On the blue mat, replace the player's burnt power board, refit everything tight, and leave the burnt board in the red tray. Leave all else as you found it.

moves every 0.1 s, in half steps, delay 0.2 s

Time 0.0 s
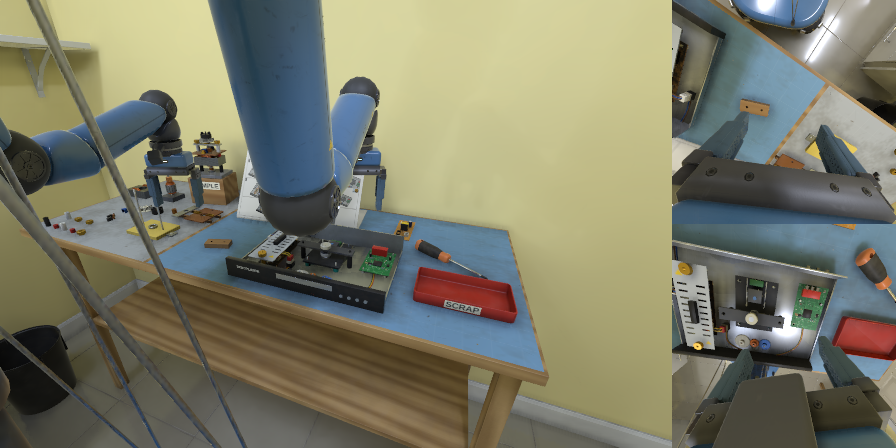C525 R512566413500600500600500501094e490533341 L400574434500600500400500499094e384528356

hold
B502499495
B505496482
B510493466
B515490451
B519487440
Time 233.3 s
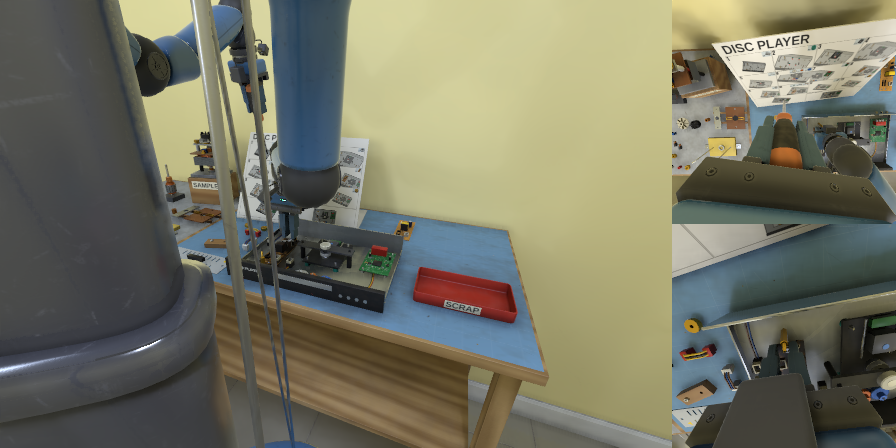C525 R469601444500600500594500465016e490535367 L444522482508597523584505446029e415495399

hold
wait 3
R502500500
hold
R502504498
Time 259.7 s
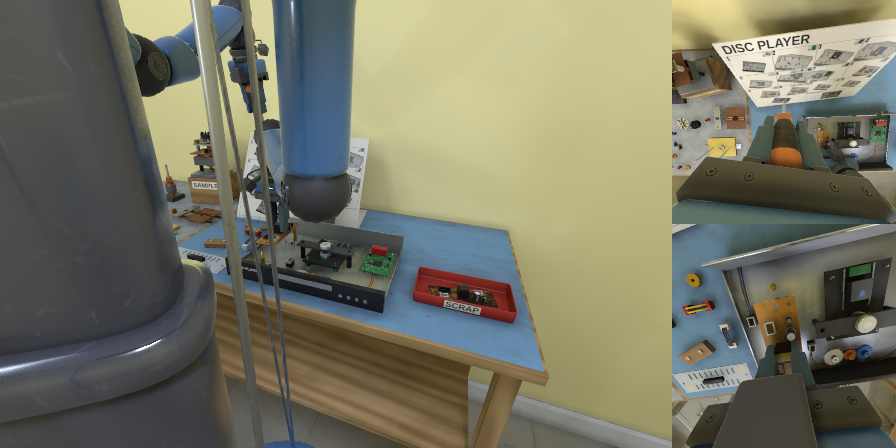C525 R464588429500600500594500465021e494535355 L444522482508597523584505446029e415495399

hold
R498500500
hold
hold
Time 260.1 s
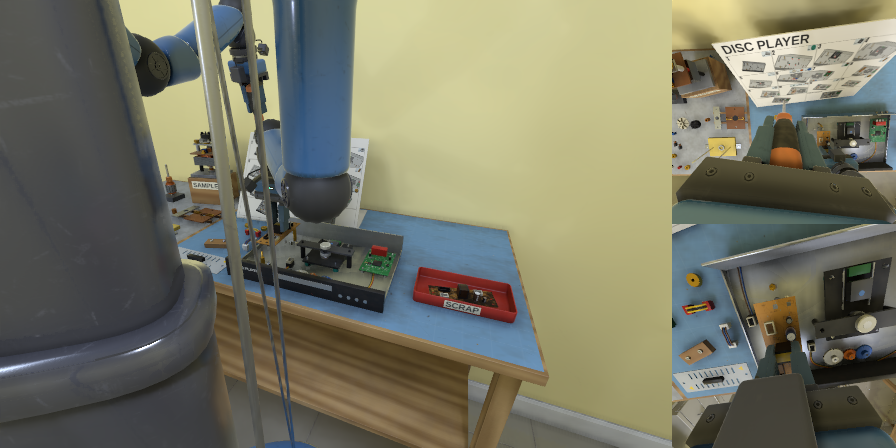C525 R464588429500600500594500465021e494535355 L445522482508597523584506446029e415495399

hold
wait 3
R500512498
R500526498
R500538498
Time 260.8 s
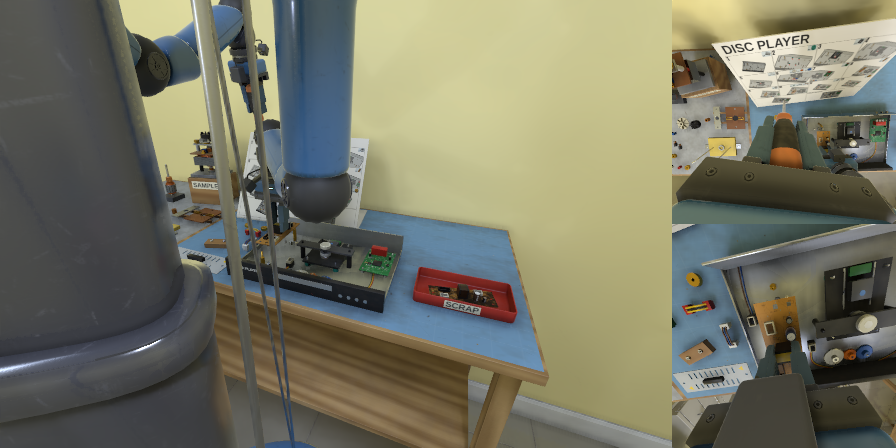C525 R464588429500600500594500465021e494535355 L445522482508597523584505446029e415495399

R500546498
R500544498
R500534500
R500522500
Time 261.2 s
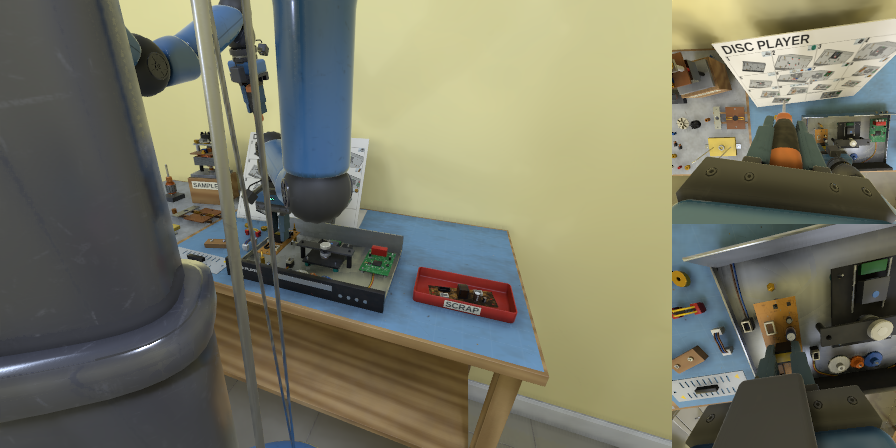C525 R464597429500600500594500465021e494535355 L445522482508597523584506446029e415495399

R500512500
hold
hold
R500502498500500500510
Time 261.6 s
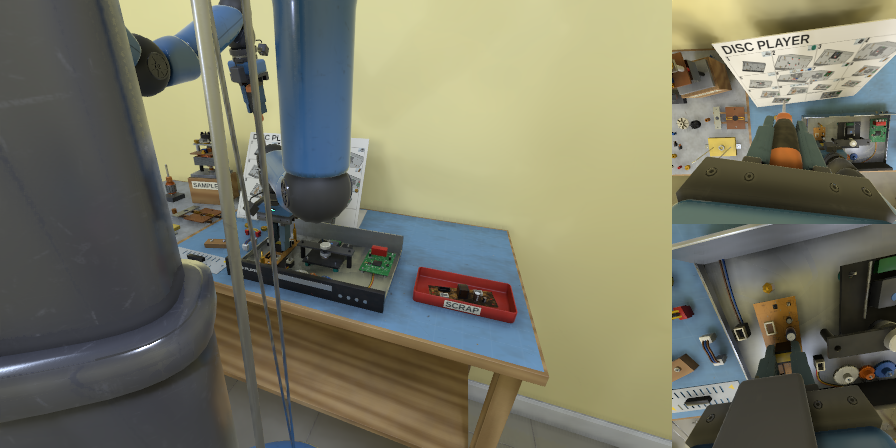C525 R464602429500600500594500465021e494535355 L444522482508597523584505446029e415495399

hold
hold
hold
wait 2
R498496500
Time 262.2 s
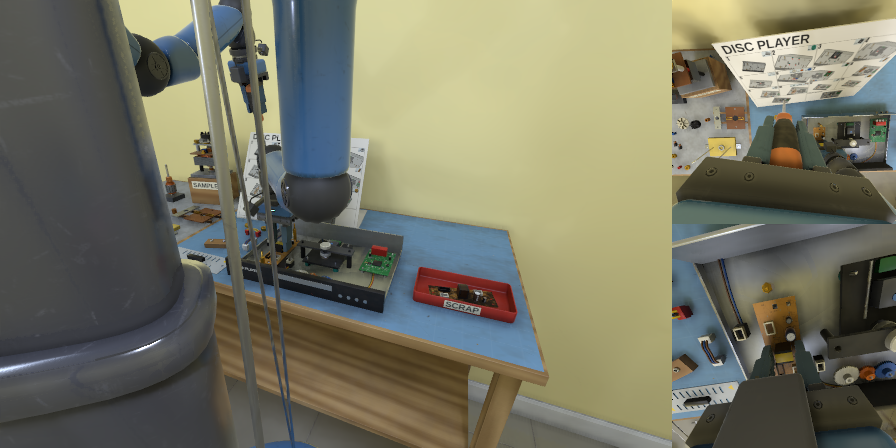C525 R464602429500600500594500465031e494535355 L444522482508597523584505446029e415495399

R498488500
R500476500
R498456502
R493438505
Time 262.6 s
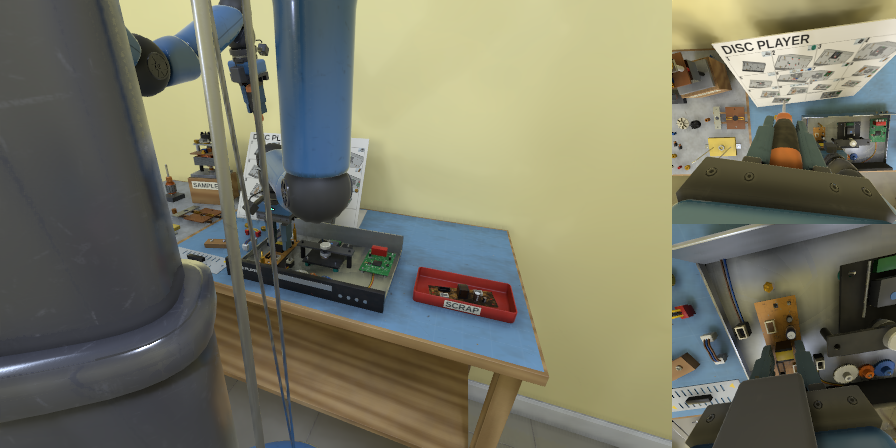C525 R464600429500600500594500465031e494535355 L444522482508597523584505446029e415495399

R472438516
R444450529
R417478541
R400506545
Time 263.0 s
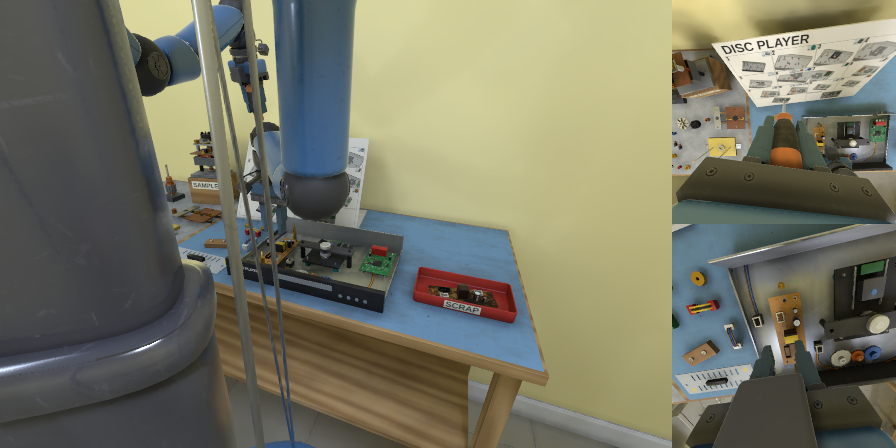C525 R460588431500600501594500465031e493535357 L445522482508597523584506446029e415495399

R389524539
R385530530
R385532520
R389532512
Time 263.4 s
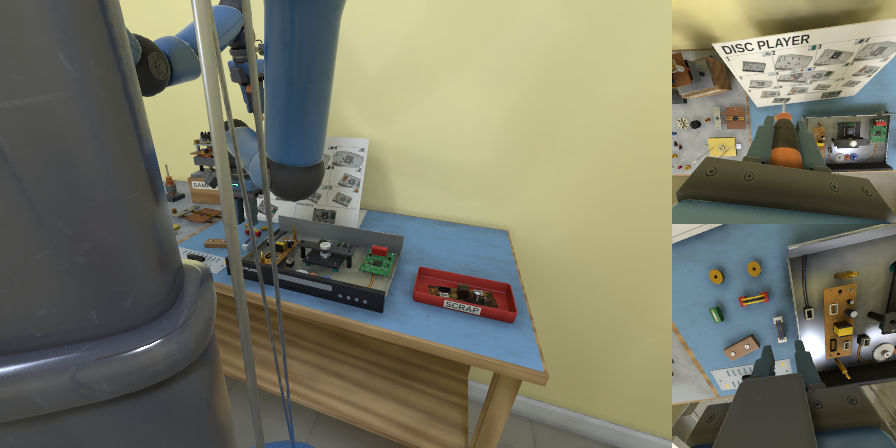C525 R434591441501600500594499465031e480532375 L444522482508597523584505446029e415495399

R407528504
R430520501500500502500
R463510500
R490502500
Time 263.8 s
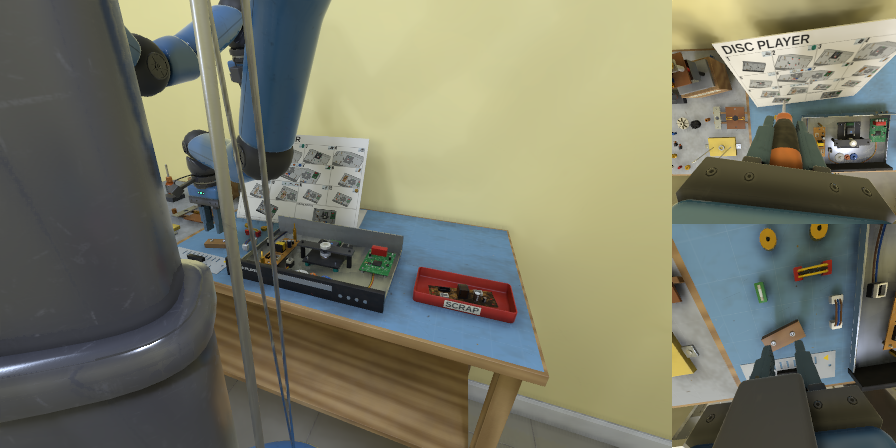C525 R415597442501600500594499465031e470528383 L444522482508597523584506446029e415495399

R500500498
hold
hold
hold
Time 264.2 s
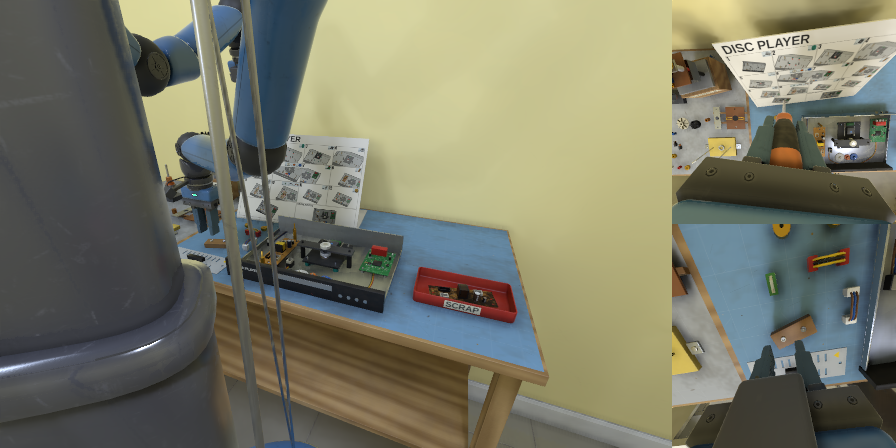C525 R412597442500600500594500465031e467527385 L445522482508597523584505446029e415495399

hold
hold
R500500500
hold
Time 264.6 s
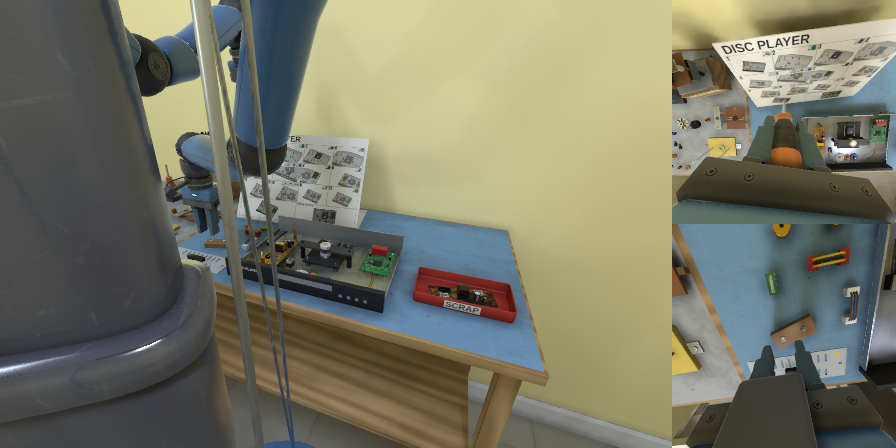C525 R412597442500600500594500465031e467527384 L444522482508597523584505446029e415495399

hold
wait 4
R500504500500500500484
R500508500
R500514500
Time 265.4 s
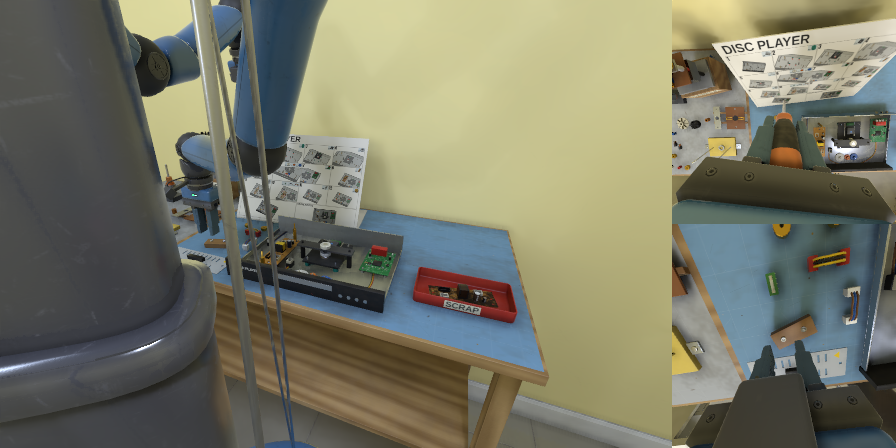C525 R412598442500600500594500465031e467527385 L444522482508597523584505446029e415495399

R500520500
R500524500
R502524500
R500518500
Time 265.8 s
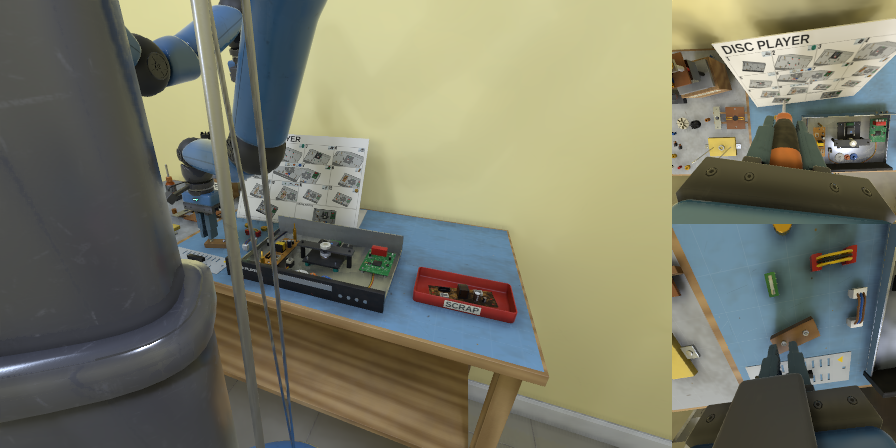C525 R412602442500600500594500465015e466526385 L444522482508597523584505446029e415495399

R500510500
R500504500
hold
hold
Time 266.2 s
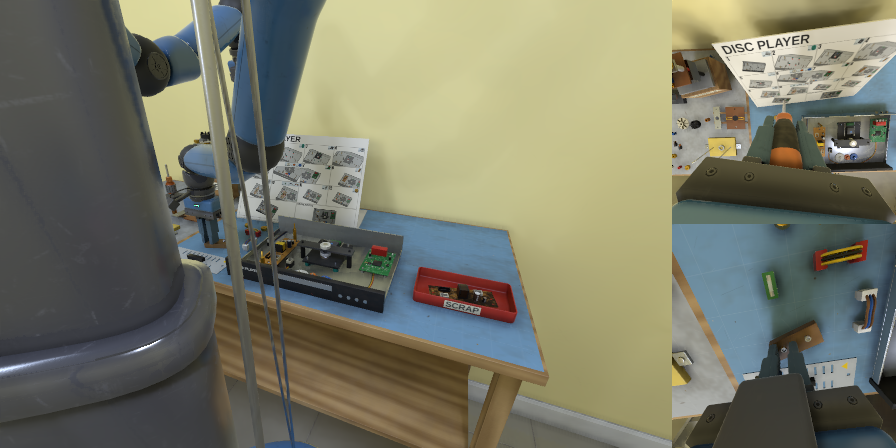C525 R412605442500600500594500465015e466526386 L444522482508597523584506446029e415495399

R500500500500500500492
hold
hold
hold
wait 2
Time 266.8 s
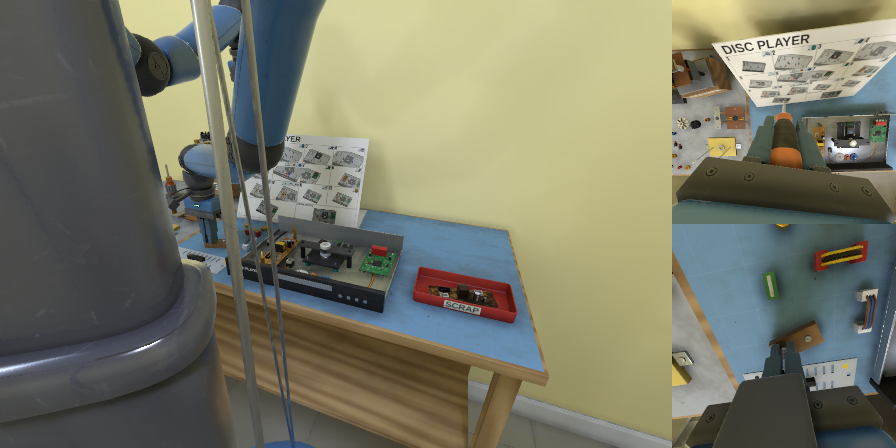C525 R412605442500600500594500465008e466526386 L444522482508597523584505446029e415495399

R500496498
R500490500
R502474498
R510456494
R524448483
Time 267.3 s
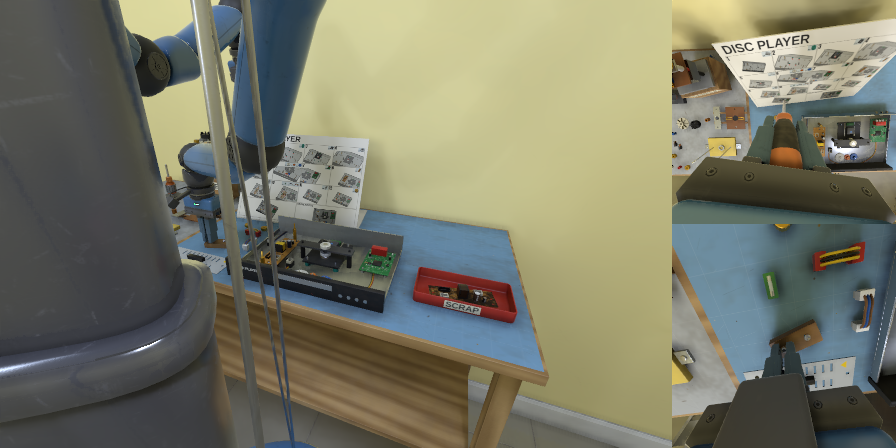C525 R413602442500600500594500465008e466526385 L444522482508597523584505446029e415495399

R545446471
R569452456
R586464445
R593476439
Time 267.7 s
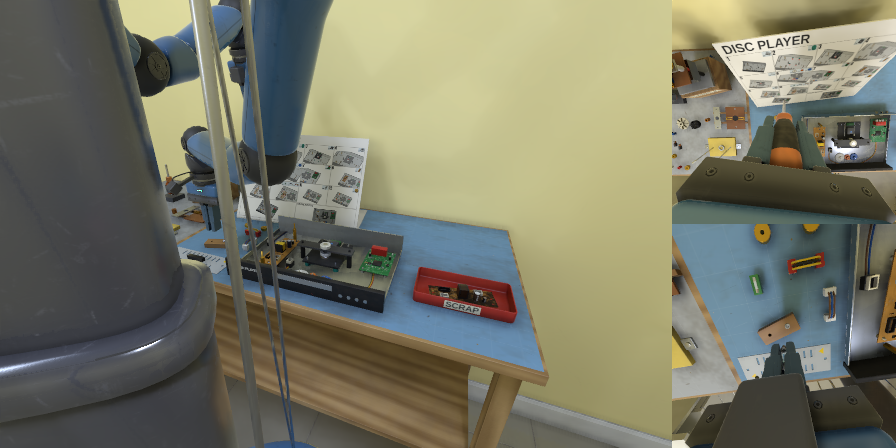C525 R420592438500600500594500465008e472530380 L444522482508597523584505446029e415495399

R598484438
R600492436
R600500436
R586506443
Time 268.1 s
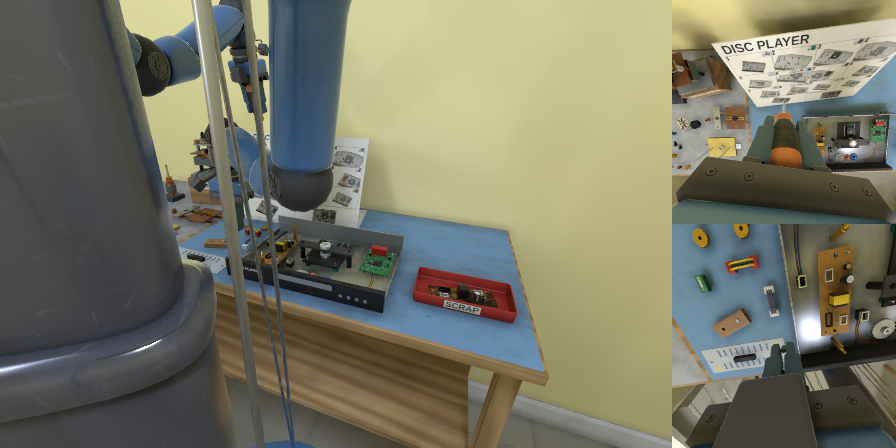C525 R443587423499600500594501465008e491535359 L445522482508597523584505446029e415495399

R567512457
R543512473
hold
R502500498
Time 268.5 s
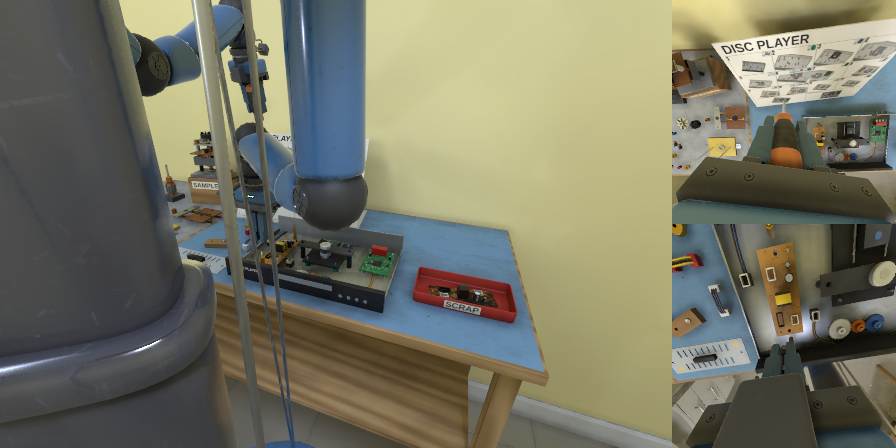C525 R457589414499600500594501465008e499535348 L445522482508597523584506446029e415495399

hold
hold
hold
hold
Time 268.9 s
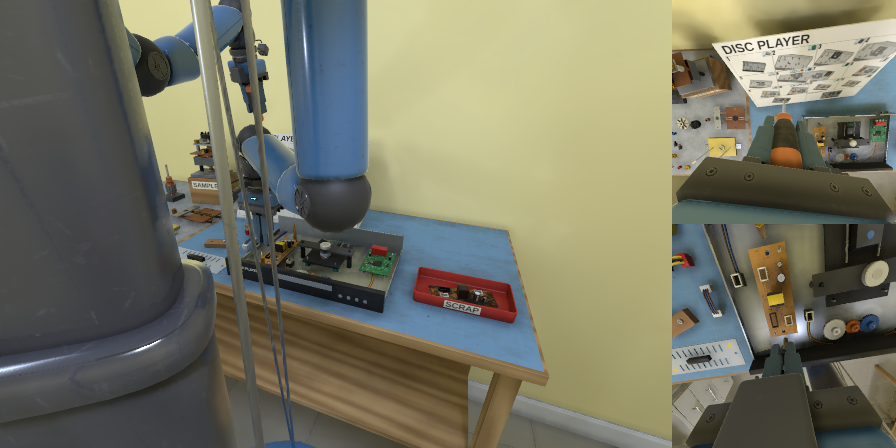C525 R458589414500600500594500465008e500534345 L444522482508597523584505446029e415495399

hold
hold
hold
hold
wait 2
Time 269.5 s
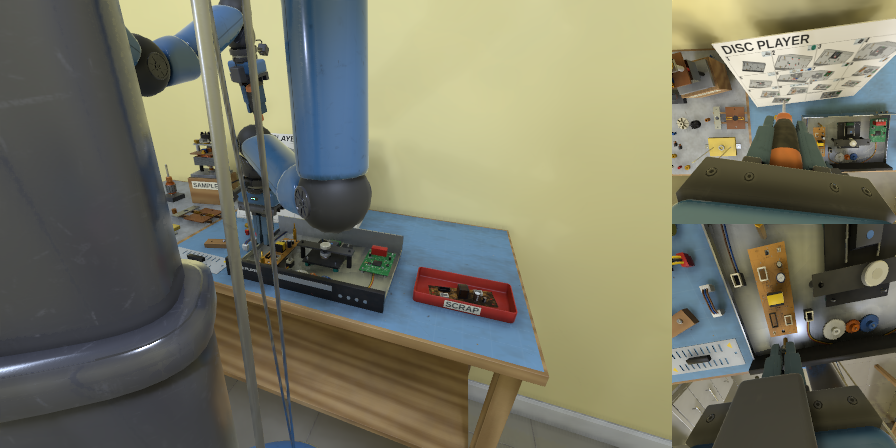C525 R458589414500600500594500465008e500534345 L444522482508597523584505446029e415495399

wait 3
R500512500
R500528500
R500540500
R500546500
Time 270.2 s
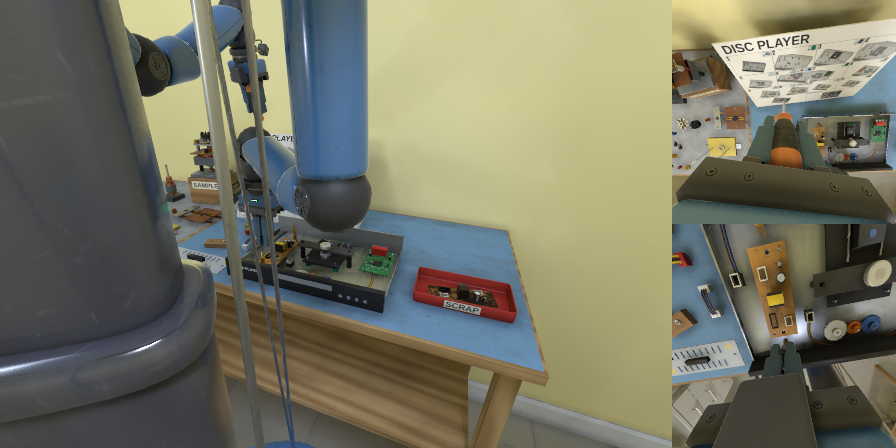C525 R458592414500600500594500465008e500534345 L444522482508597523584505446029e415495399

R500546500
R500538500
R500522500
R500510498
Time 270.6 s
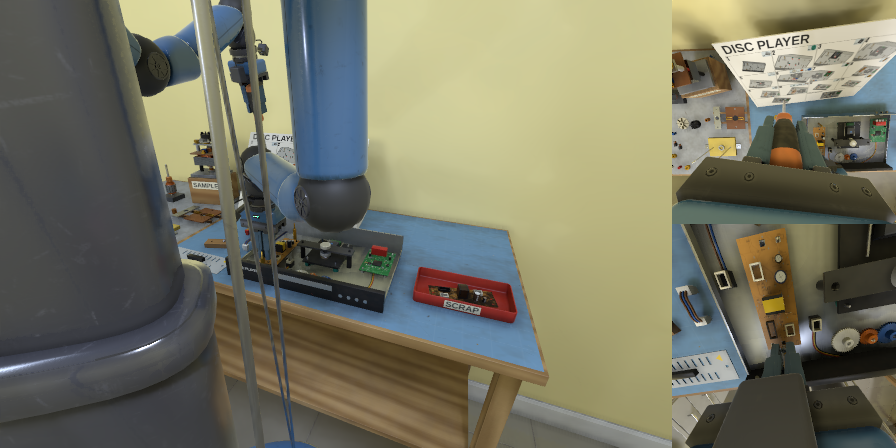C525 R459601414500600499594500465008e500534346 L445522482508597523584506446029e415495399

hold
hold
hold
R500500500500498500503
hold
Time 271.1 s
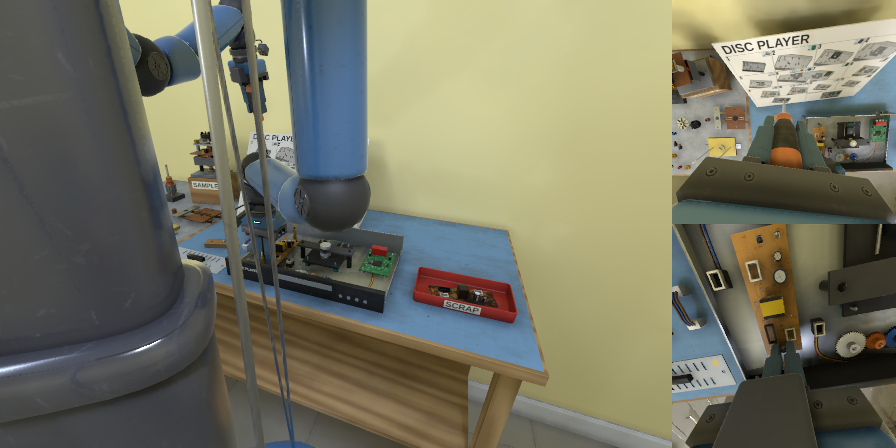C525 R459603414500600500594500465008e500534346 L445522482508597523584505446029e415495399

R500494500
R500484500
R498464500
R498446500
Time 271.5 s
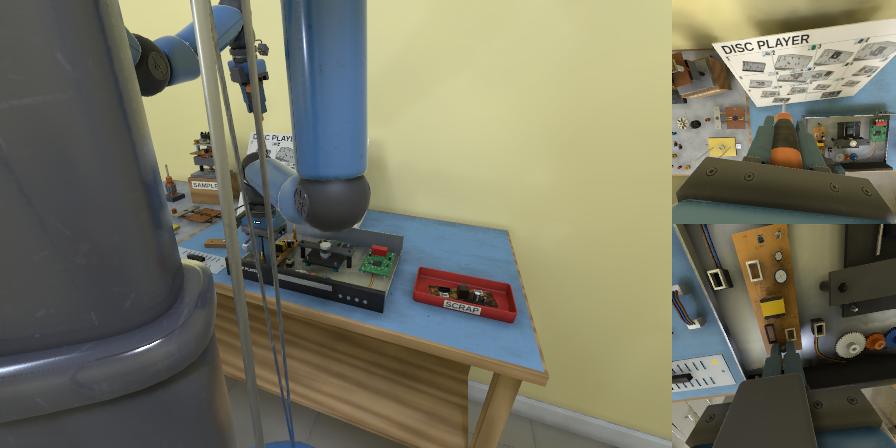C525 R459603414500600500594500466011e500534346 L444522482508597523584505446029e415495399

R490436506
R475434519
R454448539
R432474559
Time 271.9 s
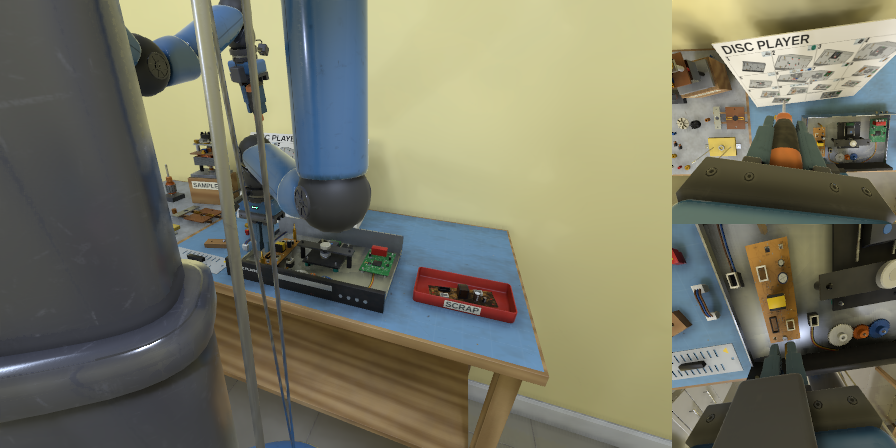C525 R458592414500600500594500466011e500534346 L445522482508597523584506446029e415495399

R417502570
R412522573
R415536569
R420542566
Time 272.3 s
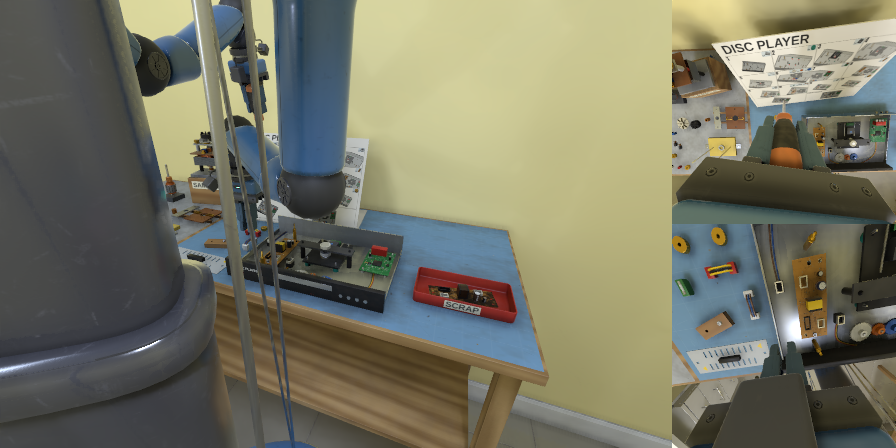C525 R441587428500600500594500466011e487535366 L445522482508597523584506446029e415495399

R430540556
R447532544
R468520526
R488508510
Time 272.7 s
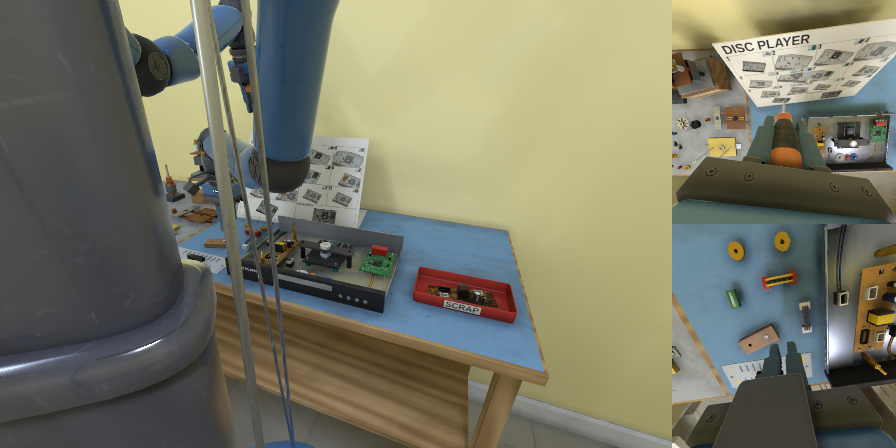C525 R425596441500600499594499466011e474530381 L444522482508597523584506446029e415495399

hold
hold
hold
R500500500
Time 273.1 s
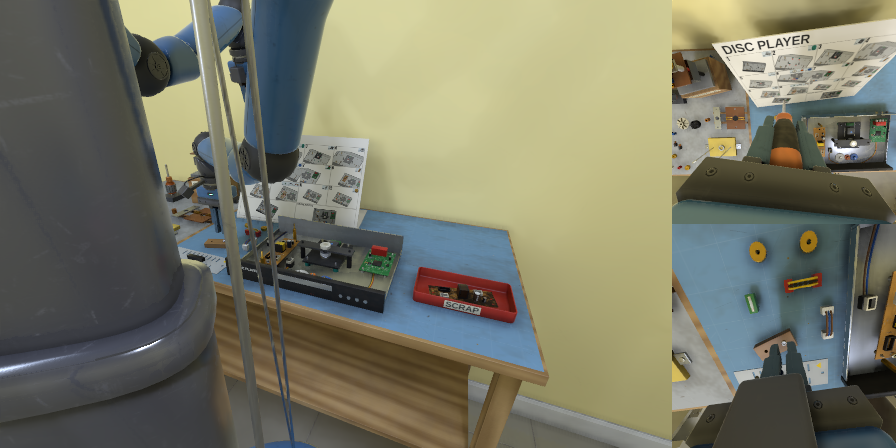C525 R422597443500600499594500466011e472529382 L444522482508597523584505446029e415495399

hold
hold
hold
hold
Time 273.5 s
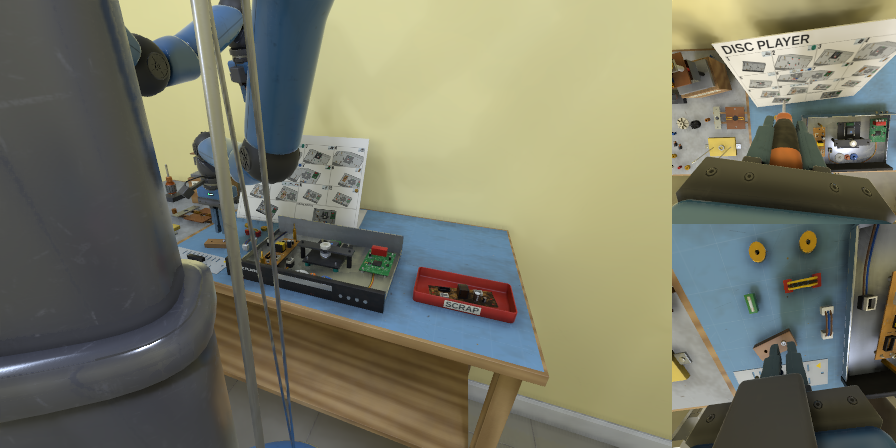C525 R422597443500600500594500466011e473529382 L444522482508597523584505446029e415495399

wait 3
R500500500
hold
hold
R500508500500502500504
R500518502
R500528502
R500532502
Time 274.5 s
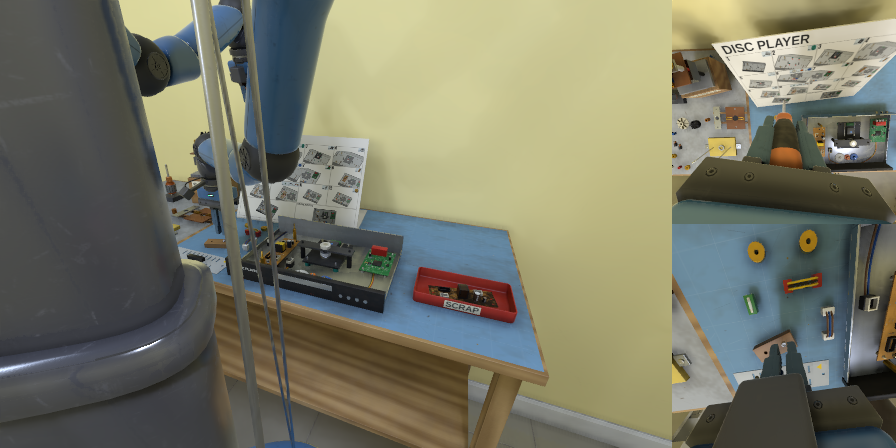C525 R422600443500600500594500465011e472529382 L445522482508597523584506446029e415495399

R500526500
R500514500
R500506500
R500502498
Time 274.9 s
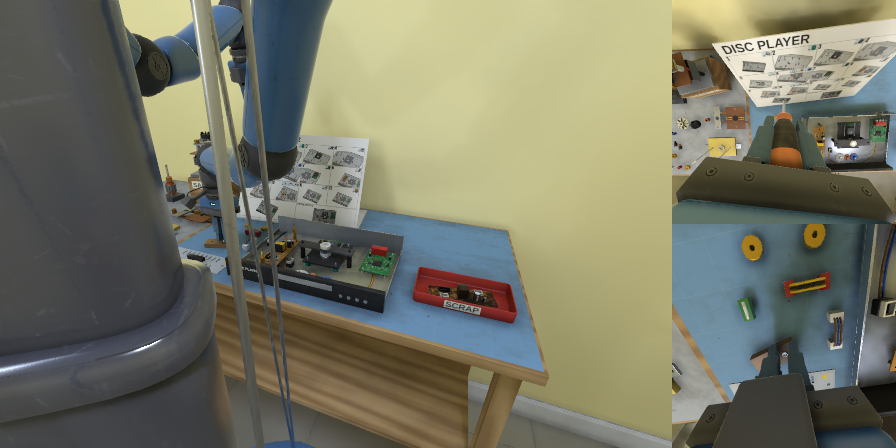C525 R422605444500600500594500465015e471528384 L444522482508597523584505446029e415495399

hold
hold
R500502498500500500492
hold
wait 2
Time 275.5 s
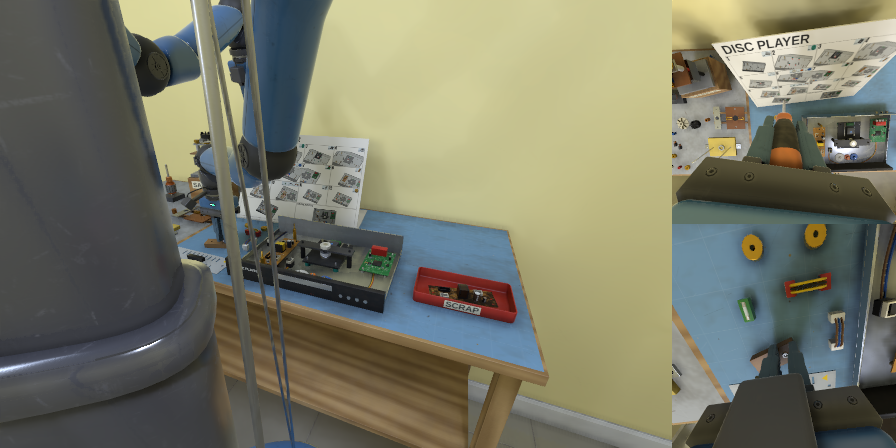C525 R422605444500600500594500465015e471528383 L445522482508597523584505446029e415495399

hold
hold
R500498500
R500488498
R504466499
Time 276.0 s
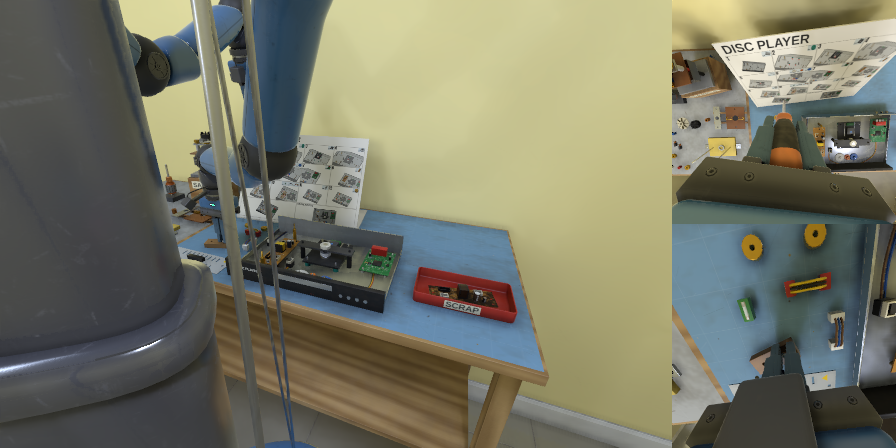C525 R422605444500600500594500465008e471528383 L445522482508597523584506446029e415495399

R510444500
R531432499
R564432498
R597446499
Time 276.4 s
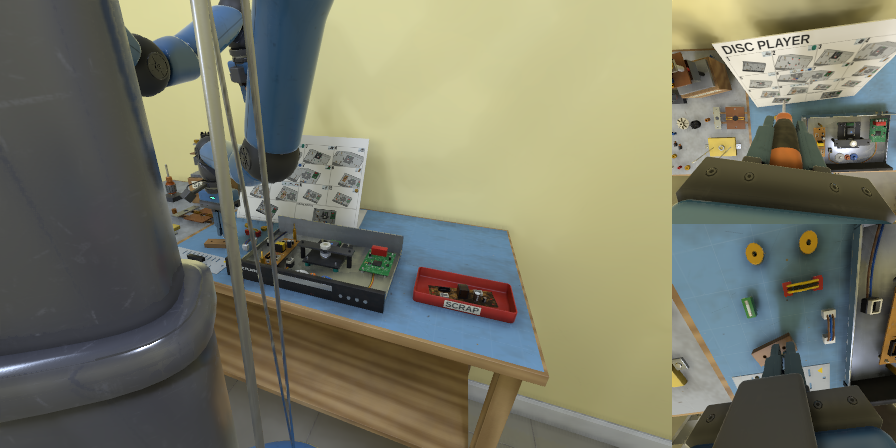C525 R424596444500600500594500465008e474530381 L444522482508597523584505446029e415495399

R619466500
R629484500
R631498500
R617510499
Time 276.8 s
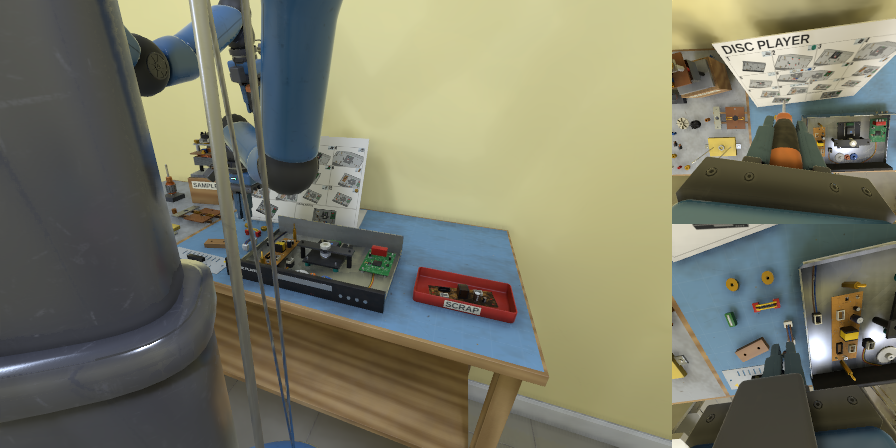C525 R442586444499600500594501465008e483533375 L444522482508597523584505446029e415495399

R593518498
R558516498
R525508499
R506502501
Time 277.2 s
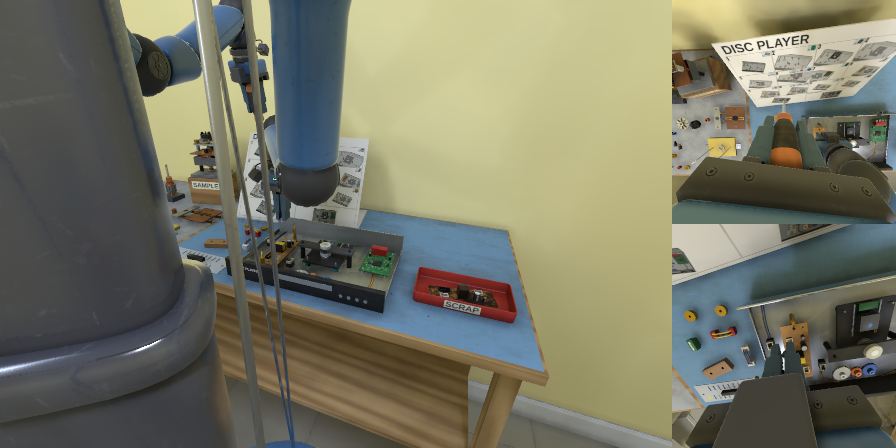C525 R468588444499600500594501465008e490535367 L445522482508597523584506446029e415495399

hold
hold
hold
hold
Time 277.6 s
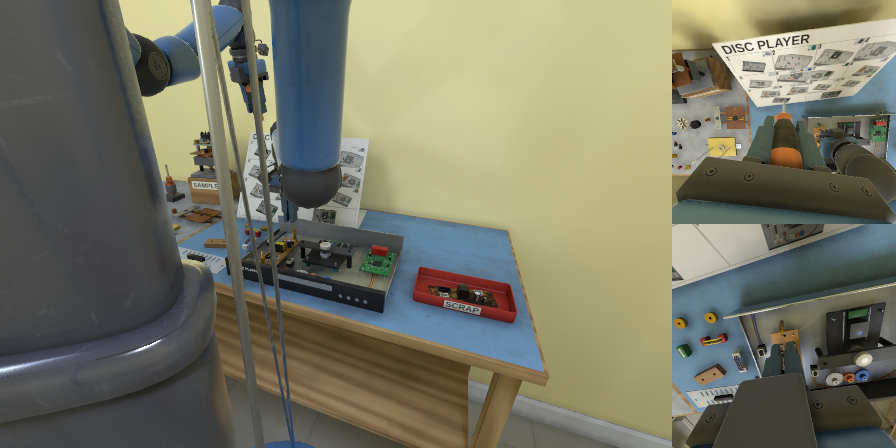C525 R470589444500600500594500465008e490535367 L444522482508597523584505446029e415495399

hold
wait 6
R500512500
R500526500500498500500
R500540500
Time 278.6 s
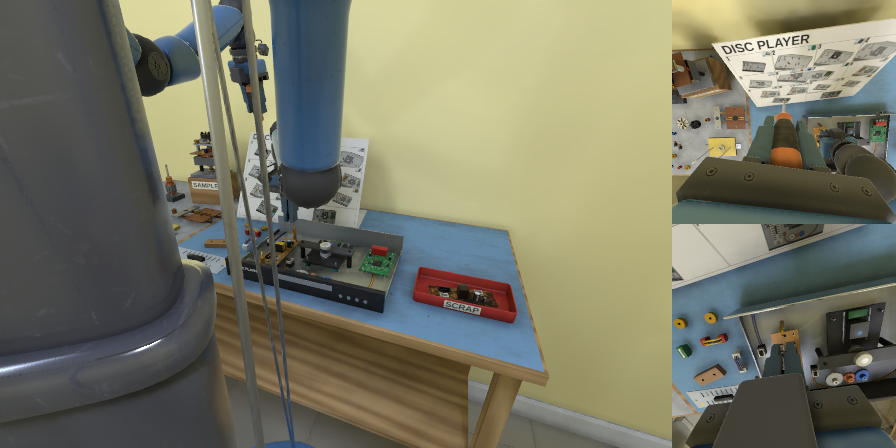C525 R470589444500600500594500465008e490535367 L445522482508597523584505446029e415495399

R500548498
R500546498
R500538500
R500524500
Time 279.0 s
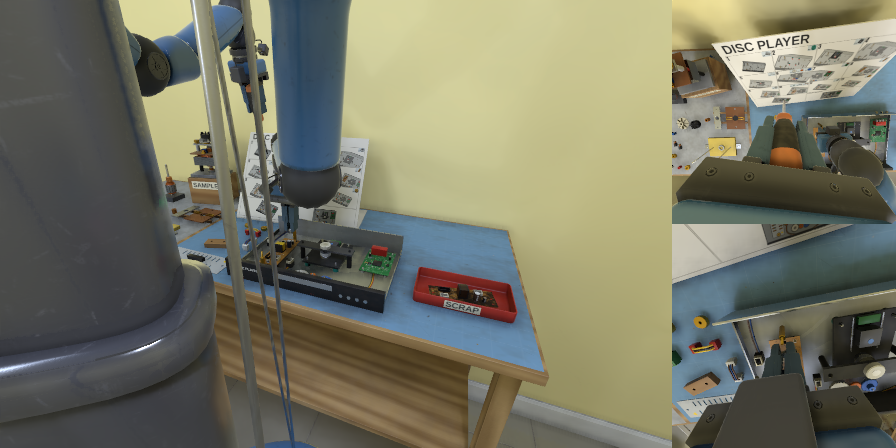C525 R470597444500600500594500466008e490535367 L444522482508597523584505446029e415495399

R500510500
hold
hold
hold
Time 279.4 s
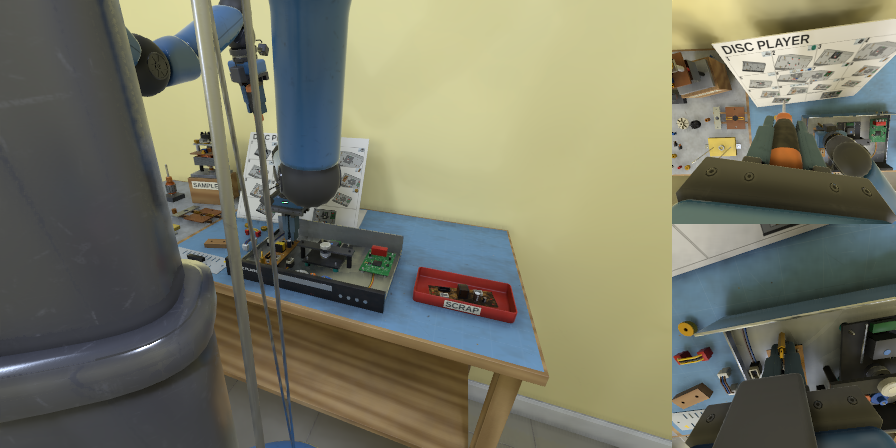C525 R470603444500600500594500466008e490535368 L444522482508597523584505446029e415495399

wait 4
R500498500500500500503
hold
R500490500
R500478500
R500462498
R500444498
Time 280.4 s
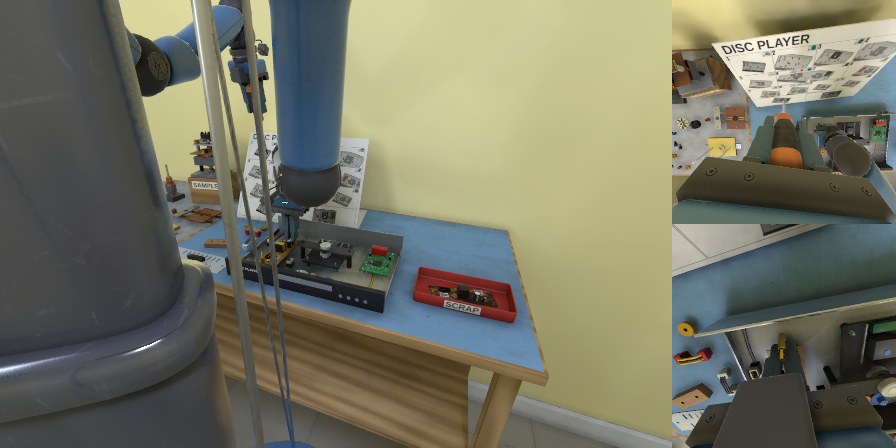C525 R470602445500600500594500466011e490535368 L444522482508597523584505446029e415495399

R517436506500498500500
R544442516500494500500
R574464529500490500500
R600494539500488500500
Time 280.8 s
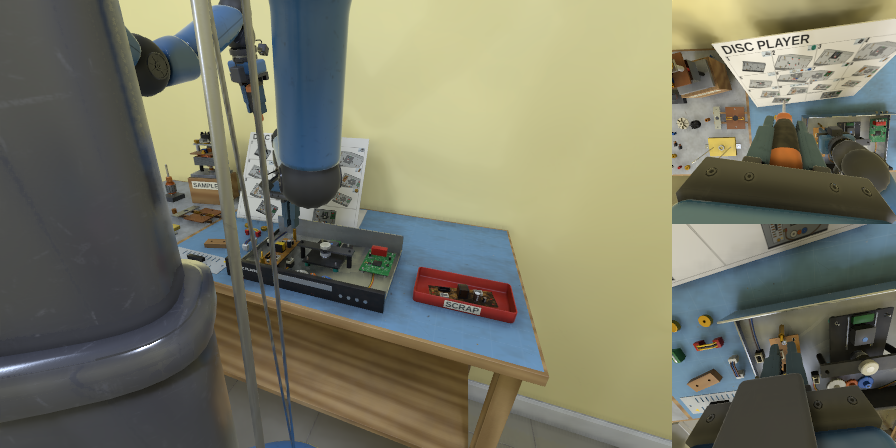C525 R473590445500600500594500467011e491535368 L444522482508597523584505446029e415495399

R615514544500486500500
R619524547500484498500
R608526540500486498500
R587524532500490498500
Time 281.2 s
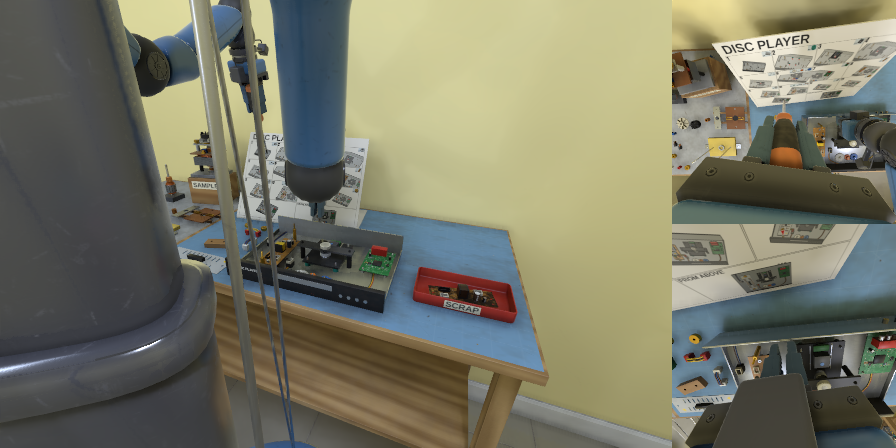C525 R491588453499600500597501475011e493534373 L444522482508597523584505446029e415495399

R555516520500492498500
R523506509
hold
hold
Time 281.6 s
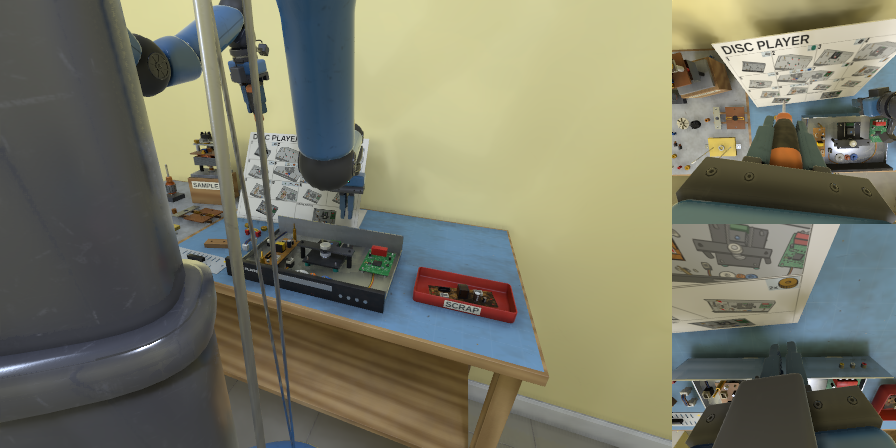C525 R510593460500600500599500484011e497532382 L445522482508597523584506446029e415495399

hold
R500500498
hold
R500502498
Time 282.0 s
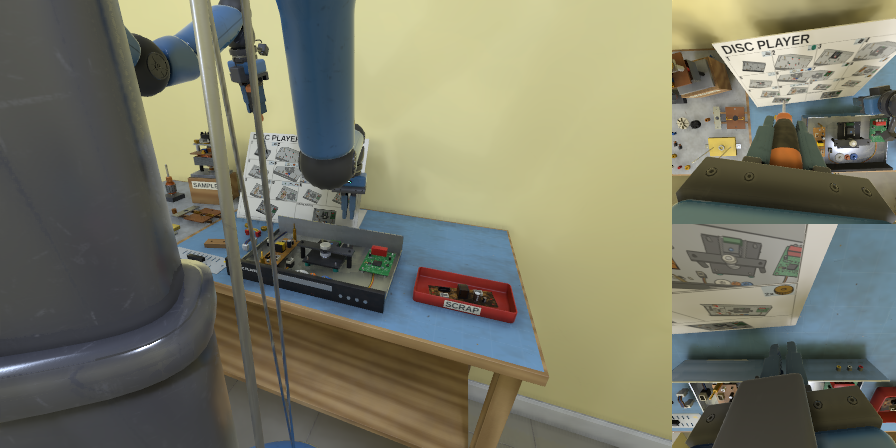C525 R511593460500600500599500484011e497532381 L444522482508597523584505446029e415495399

hold
hold
hold
R500494500 L500494500
R500480500e500482500 L500480500e500482500
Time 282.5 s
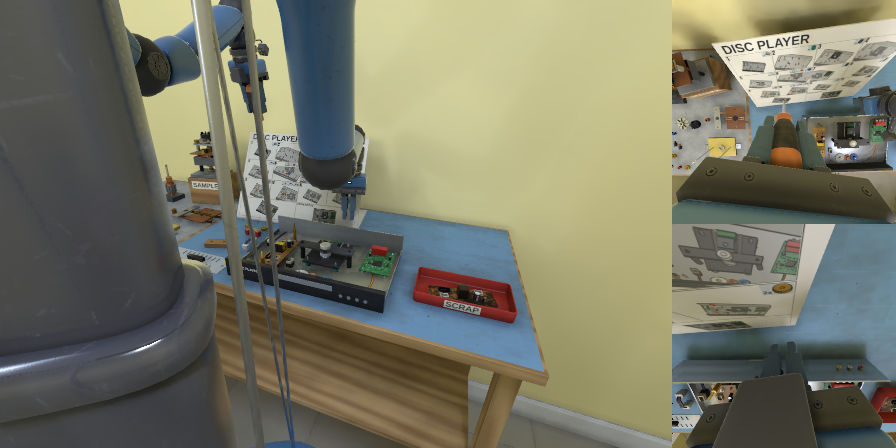C525 R511594460500600500599500484011e497532381 L444522482508597523584505446029e415495399

R500464500e500464500 L500464498e500466500
R500456500e500456500 L500456498e500458500
R500460498e500458500 L498460498e500460500
R500468498e500464500 L498468498e500466498
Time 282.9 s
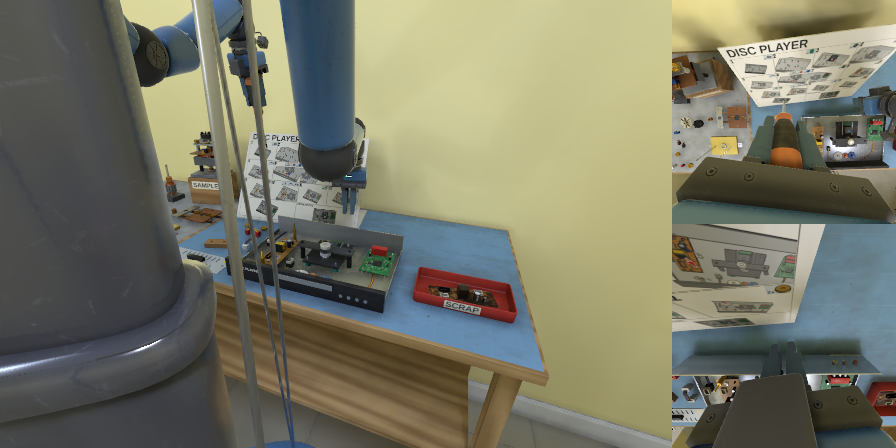C525 R511588460500600500599500484011e497528381 L445516482508597523584505446029e415491399

R500484500 L500484500
hold
hold
hold
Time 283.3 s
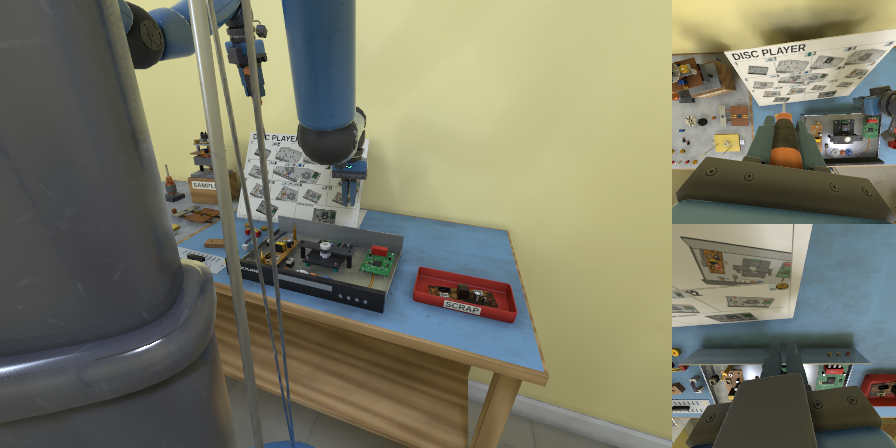C525 R511583460500600500599500484011e497521381 L444511482508597523584505446029e415485399

hold
B500500499
B498501490
B494504474
